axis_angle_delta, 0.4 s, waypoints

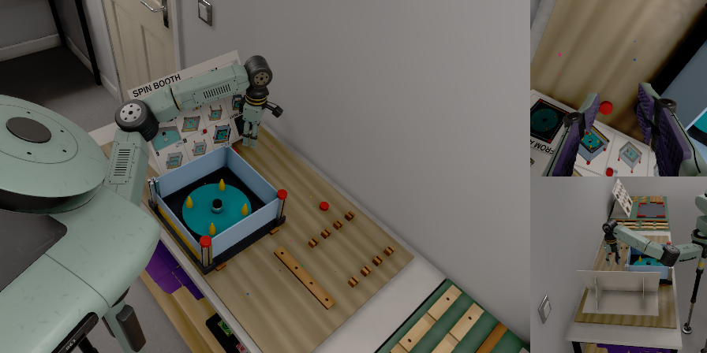R 789 -46 142, 0 -1 -100, -98 -21 1, 46. Base. Camera -76 -486 1023, 62 27 -74, 49 -87 9

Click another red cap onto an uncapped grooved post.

position: 1.2 7.3 -6.8; rotation: 0.06 -0.03 -1.00 7.0
base: 0.0 0.0 0.0
